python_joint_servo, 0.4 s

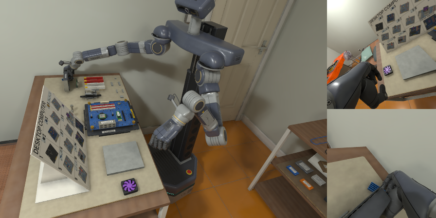R joints 57 72 -90 35 45 -53 75, 562 -648 7, 12 3 -99, 21 -98 0, 10, tips 17 27 107, 18 61 109, 7 43 74, -10 40 66, -21 39 59. L joints 72 45 -46 116 46 -102 4, 431 352 183, 0 0 -100, -100 0 0, 4, tips 18 -33 107, 18 -61 108, 6 -43 74, -10 -40 66, -21 -39 59. Torso joints 539. Base. Camera 822 796 797, -52 -62 -58, -82 56 14
right.servo_j([1.003, 1.249, -1.566, 0.616, 0.781, -0.922, 1.309])
right.gripper.move(0.010)
right.move_thumb(0.017, 0.027, 0.107)
right.move_index(0.018, 0.061, 0.109)
right.move_middle(0.007, 0.043, 0.074)
right.move_ring(-0.010, 0.040, 0.066)
right.move_little(-0.021, 0.039, 0.059)
left.servo_j([1.253, 0.780, -0.805, 2.025, 0.809, -1.774, 0.078])
left.gripper.move(0.004)
left.move_thumb(0.018, -0.033, 0.107)
left.move_index(0.018, -0.061, 0.108)
left.move_middle(0.006, -0.043, 0.074)
left.move_ring(-0.010, -0.040, 0.066)
left.move_little(-0.021, -0.039, 0.059)
torso.move(0.539)
base.move(0.000, 0.000, 0.000)

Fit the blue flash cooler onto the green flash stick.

right.gripper.move(0.000)
right.move_thumb(0.017, 0.034, 0.104)
right.move_index(0.019, 0.054, 0.104)
right.move_middle(0.007, 0.043, 0.071)
right.move_ring(-0.010, 0.040, 0.063)
right.move_little(-0.020, 0.039, 0.056)
left.gripper.move(0.003)
left.move_index(0.018, -0.060, 0.108)
left.move_little(-0.020, -0.040, 0.058)
